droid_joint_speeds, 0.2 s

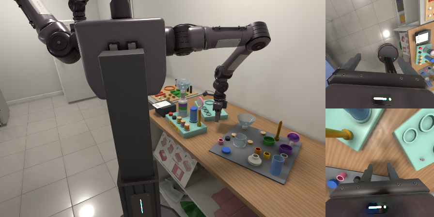R joints 68 97 -113 106 -45 -9 38, 257 -483 72, 0 0 -100, 84 -54 0, 42. L joints -30 146 44 94 -84 46 133, 483 251 507, 0 0 -100, 0 -100 0, 110. Torso joints 897. Base. Camera -729 -56 662, 89 -9 -44, -12 -99 -5

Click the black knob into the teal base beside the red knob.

[-0.23, 0.48, -0.31, 0.28, 0.51, -0.09, -1.04, 0.62, -0.01, 0.00, 0.00, 0.00, 0.00, 0.00, 0.00, 0.00, 0.001, 0.000, 0.000, 0.00]
